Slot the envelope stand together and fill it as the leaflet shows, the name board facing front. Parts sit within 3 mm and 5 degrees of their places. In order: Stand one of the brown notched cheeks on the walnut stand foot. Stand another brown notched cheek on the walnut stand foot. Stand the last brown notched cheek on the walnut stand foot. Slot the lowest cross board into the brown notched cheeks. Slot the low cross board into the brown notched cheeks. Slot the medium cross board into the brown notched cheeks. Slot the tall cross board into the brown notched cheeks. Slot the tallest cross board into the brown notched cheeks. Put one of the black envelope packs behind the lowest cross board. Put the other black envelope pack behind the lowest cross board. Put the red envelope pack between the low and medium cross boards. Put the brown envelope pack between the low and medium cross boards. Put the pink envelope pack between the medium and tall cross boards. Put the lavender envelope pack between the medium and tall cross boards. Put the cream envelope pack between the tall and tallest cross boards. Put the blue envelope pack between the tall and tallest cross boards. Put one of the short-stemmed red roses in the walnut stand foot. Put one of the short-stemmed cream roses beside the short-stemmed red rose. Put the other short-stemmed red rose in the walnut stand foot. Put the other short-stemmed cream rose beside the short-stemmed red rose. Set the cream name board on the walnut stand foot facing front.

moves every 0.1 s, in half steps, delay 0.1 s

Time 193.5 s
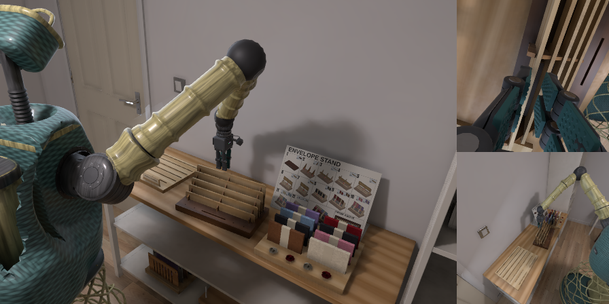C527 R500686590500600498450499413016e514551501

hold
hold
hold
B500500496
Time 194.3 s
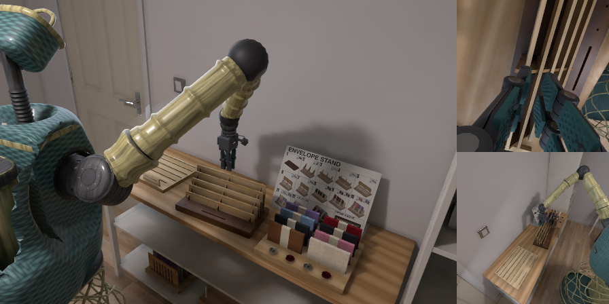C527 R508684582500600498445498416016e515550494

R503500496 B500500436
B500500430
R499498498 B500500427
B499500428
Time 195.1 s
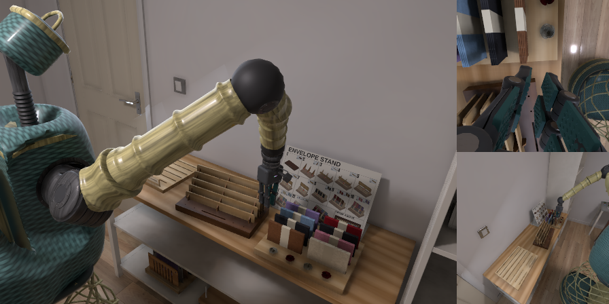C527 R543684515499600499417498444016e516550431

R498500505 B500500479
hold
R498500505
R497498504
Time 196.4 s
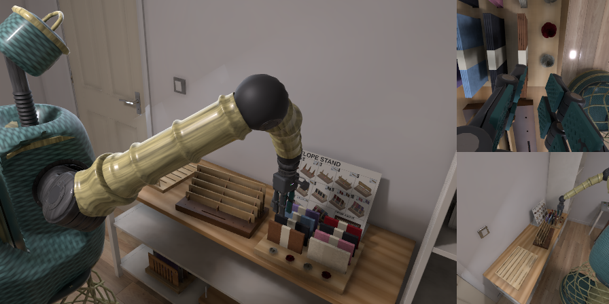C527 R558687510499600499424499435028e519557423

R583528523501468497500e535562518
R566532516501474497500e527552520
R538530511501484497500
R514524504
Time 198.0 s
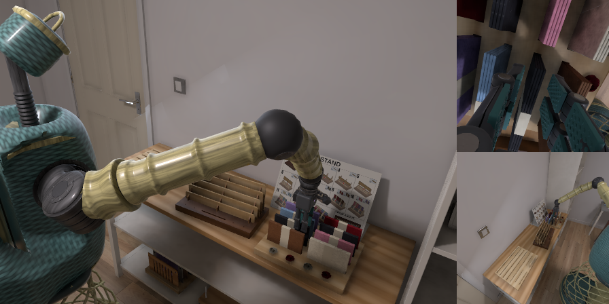C527 R578709514499600500443499418031e530578432

hold
hold
R498498501500500500469
hold
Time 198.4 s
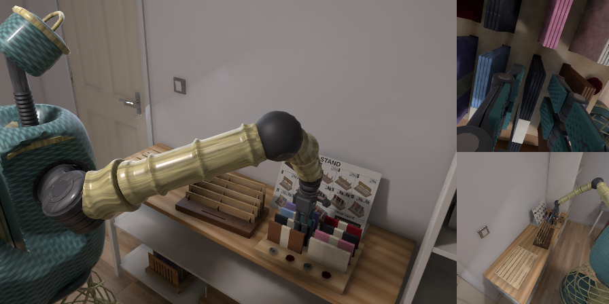C527 R578710514500600500443500418031e530579433

hold
hold
hold
R500490500
R500478500e499494489
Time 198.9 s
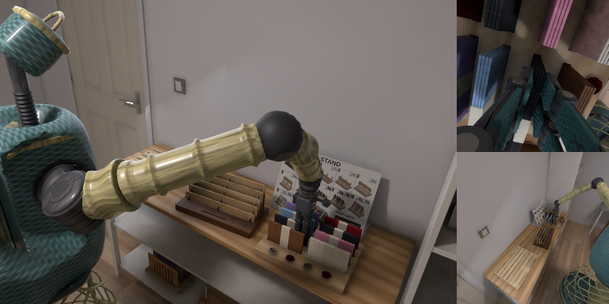C527 R578710514500600500443500418012e530579433

R498462501e496488484
R498456501
R498460501
R498470501
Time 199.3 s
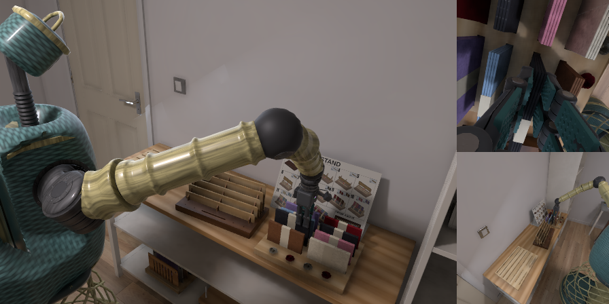C527 R578703514500600500443500418012e529576430

R498486501
R499494503
hold
hold
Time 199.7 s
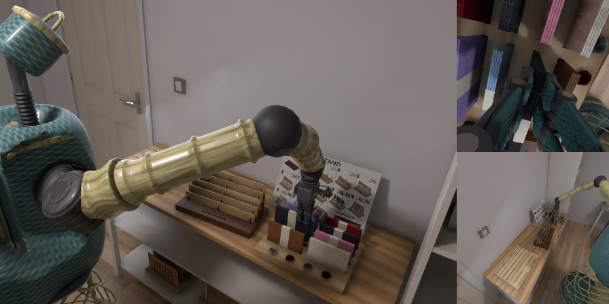C527 R578700514500600500443500418012e528574429

R496482502
R489464506
R464452522
R438452541498498501500
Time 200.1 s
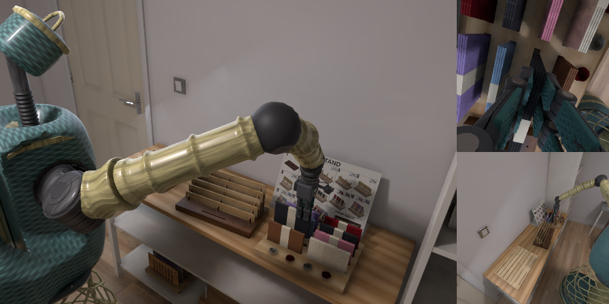C527 R577695515500600500443500418012e527572428

R419460556e480462527
R410474561500498500500
R409480559500498500500
R410480556499498503500
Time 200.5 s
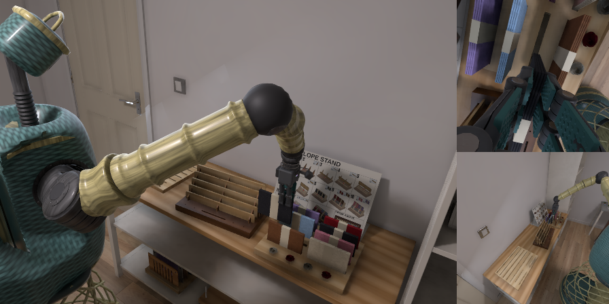C527 R559688527500600500444500417012e523564434

R409478559501498502500e480472543
R407478564500496500500e479474546
R407480563
R408482562501498502500
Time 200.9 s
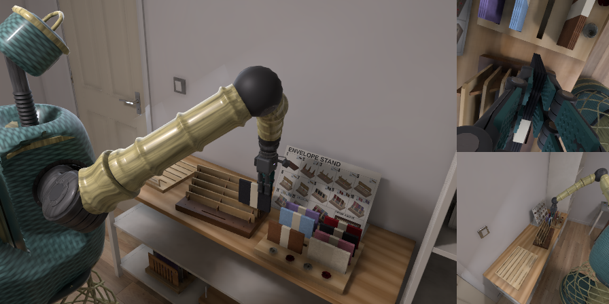C527 R540683540501600499446499416012e518556444

R408480562501498502500
R409478559
R407478560500498500500e471480555
R408480562500496500500e471484555
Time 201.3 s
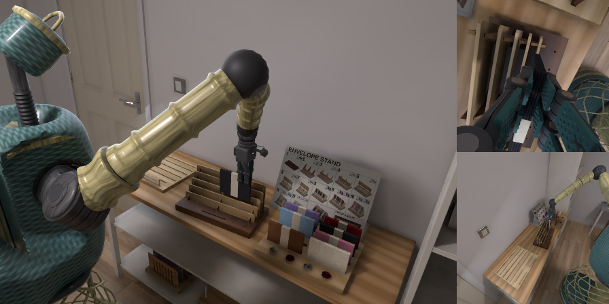C527 R520679553501600499447499415012e511550457

R410480561
R410482561501498502500
R411488558501498502500
R416500555
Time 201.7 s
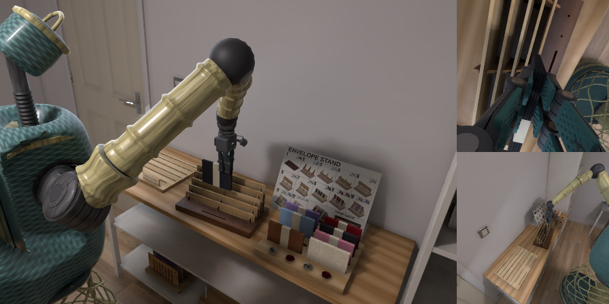C527 R501675566501600499449499414012e503546470

R440524540501498502500
R463546525e497522545
R485546510e505524529
R496532502500500500500e504516516
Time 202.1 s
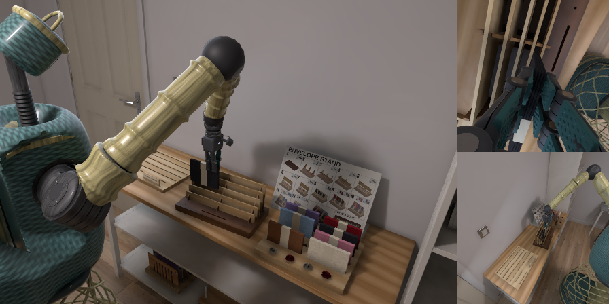C527 R489681574500600499450499414012e498546482

R499514498
hold
hold
R503508494
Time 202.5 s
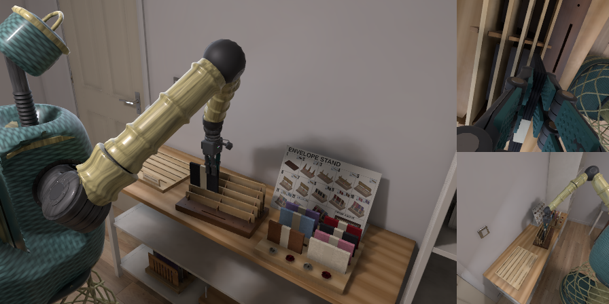C527 R489684574500600499450499414012e498549484

R508514489
R506518490
R502522495
R499536498
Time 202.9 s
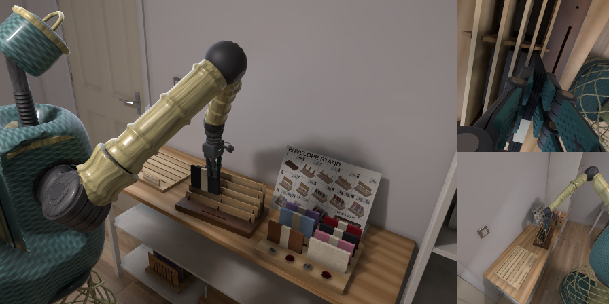C527 R491687572500600499450499414012e499550484

R500548500
R502556499
R500558500
R497548499
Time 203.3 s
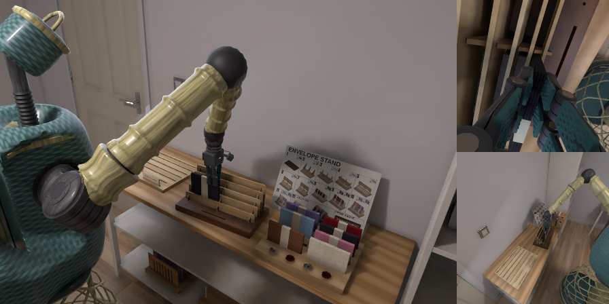C527 R491698572500600499450499414012e500554489

R498532501
R498514501
hold
R500502500
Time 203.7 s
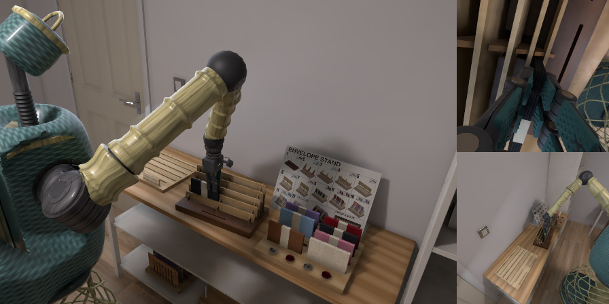C527 R490704572500600499450499414012e500558493

Re509508495
hold
hold
R500502500500500500511
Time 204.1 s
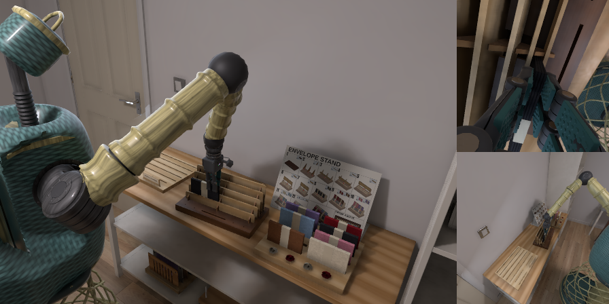C527 R491704572500600499450499414012e501558492

hold
hold
hold
hold
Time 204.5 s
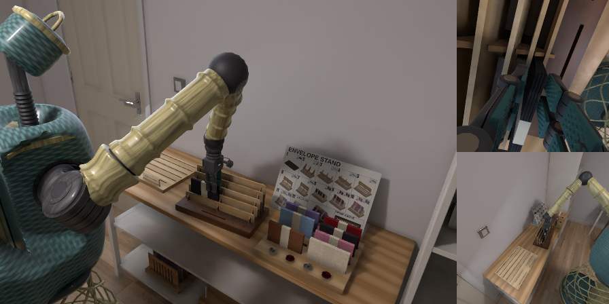C527 R491704572500600499450499414023e501559492

hold
hold
R500484500
R500464500
R498434501
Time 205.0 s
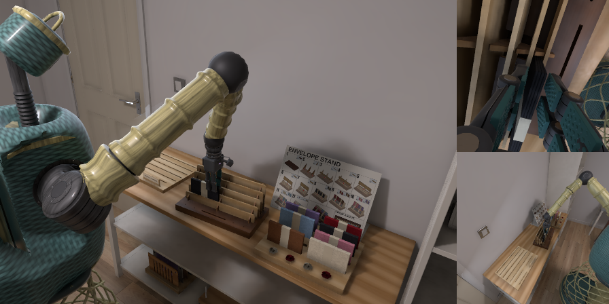C527 R491702572500600499450499413023e501558492

R501414497
R518408490
R539418479
R566450466
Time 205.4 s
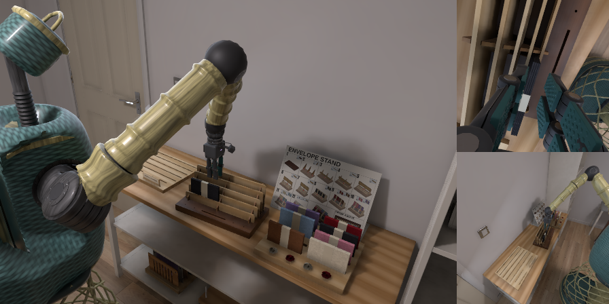C527 R493684571501600499450500413023e499549483

R583482457500502500500e539508433
R591504450
R593510449498502501503
R591512450498502501503
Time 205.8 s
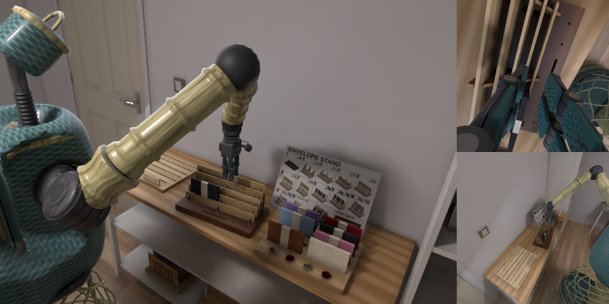C527 R511681561500600499449499414023e506549468

R591512450
R593512449501502497500e532524446
R593510449
R591510450500502500500
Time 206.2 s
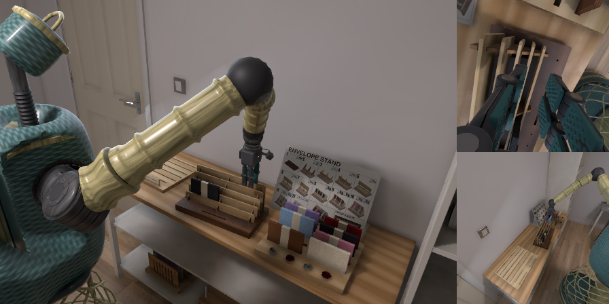C527 R531683550500600499448499415026e514554456

R590510453
R589512454
R590512453499502498500e524530460
R591510450e524532460
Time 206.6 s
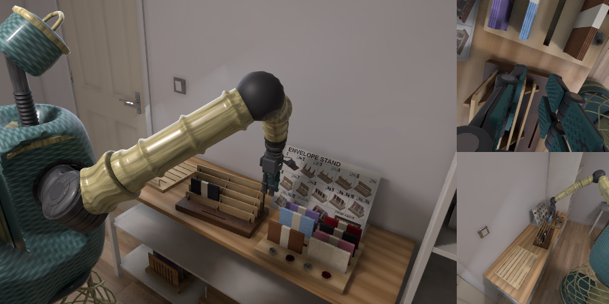C527 R550686539499600499447499415026e520560446

R591510450501502497503e520530462
R591510450e520530466
R589510451e519532469
R590510453500502500500e518534474
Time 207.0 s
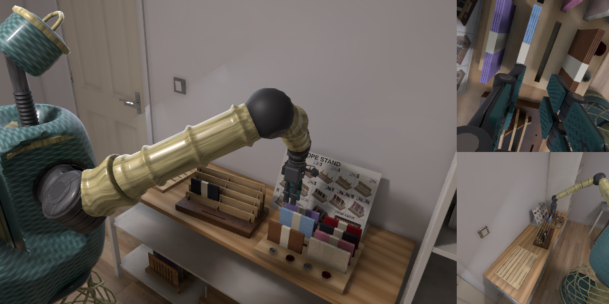C527 R570688528499600499446499416029e525567438

R591512450e518536479
R591512450499502498500e516536480
R590510453e516538484
R589510451499502498500
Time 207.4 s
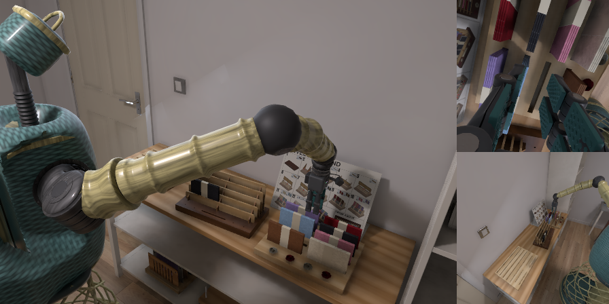C527 R590691517499600499445499417029e529575432

R592510452
R590510453
R589512454501502497500
R575518459
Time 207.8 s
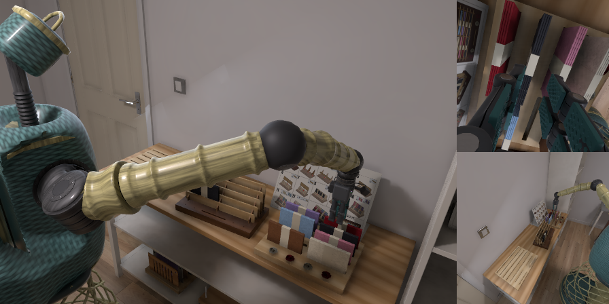C527 R610693507499600499444499417029e532584431

R558524468
R532526483
R509522495
R498512501
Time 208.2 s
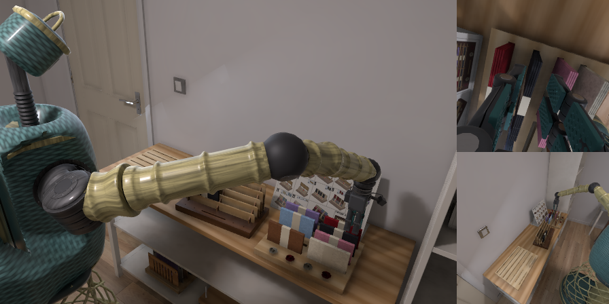C527 R620699500499600500444499417029e534592432

hold
hold
hold
R500510500498502501500
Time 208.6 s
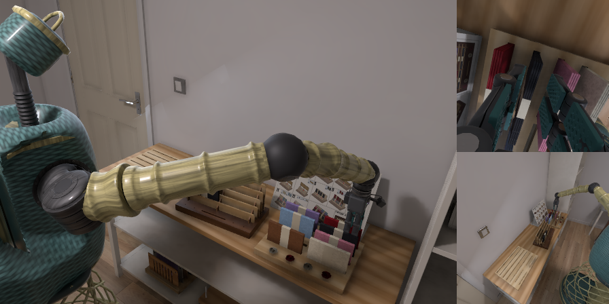C527 R620700501500600500444500417029e535593433

R498524501e505520504
R499538503
R500544500
R498536501
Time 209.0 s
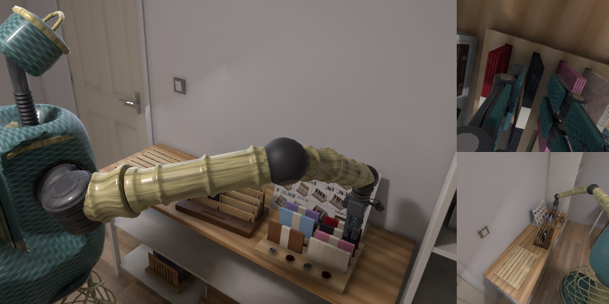C527 R621706501499600499443499418029e535596434

R497522499
R498508501
hold
hold
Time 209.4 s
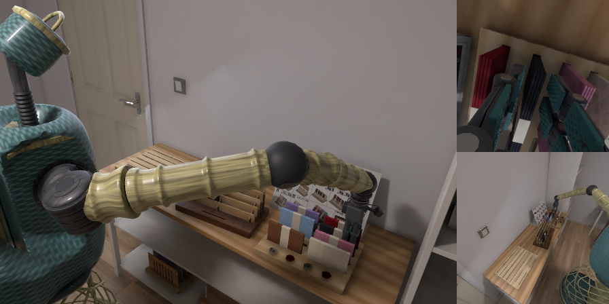C527 R620710501499600499443499418029e536599435

R498498501500500500471
hold
hold
hold
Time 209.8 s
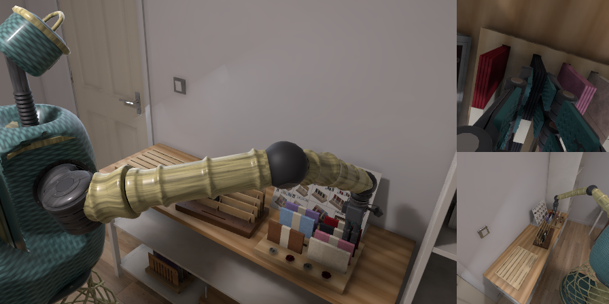C527 R620710501499600499443499418012e536599435

R498496501
R500488500
R500478500
R498464501
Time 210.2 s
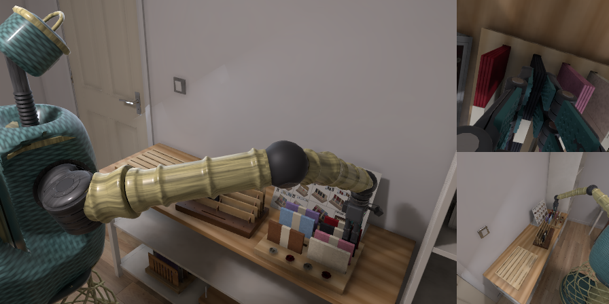C527 R621709501499600499443499418012e536599435

R498454501
R498456501
R498470501
R498484501
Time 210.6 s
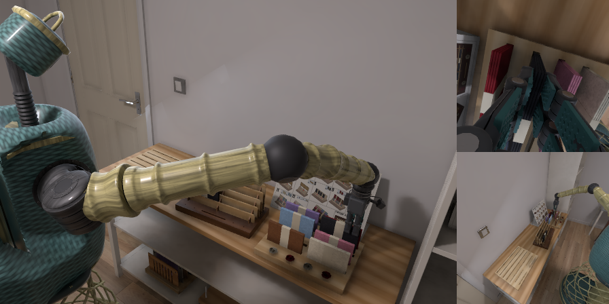C527 R620701501499600499443499418012e535594433

hold
hold
hold
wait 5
R497480499
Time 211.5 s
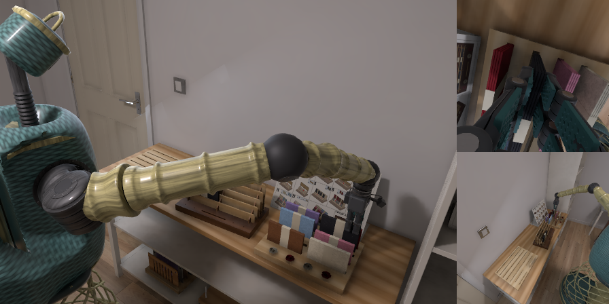C527 R620700501499600499443499418012e535593433

R497460499
R498428501e490470482
R496406502
R489396506
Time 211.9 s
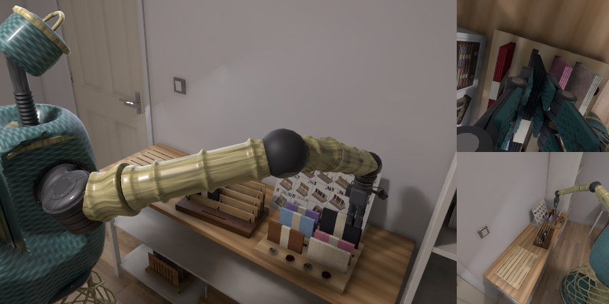C527 R620689500500600499443499418012e534589431

R475400513
R447424529
R421454543500498500500
R406480549e483460489
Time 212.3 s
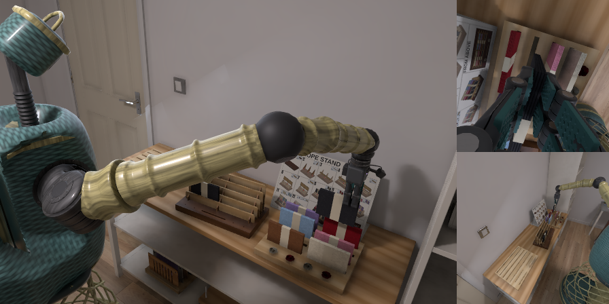C527 R613671505500600499443499418012e530578428

R404494550501498502500
R404502550499498503500
R403500551501498502500
R401500552501498502500
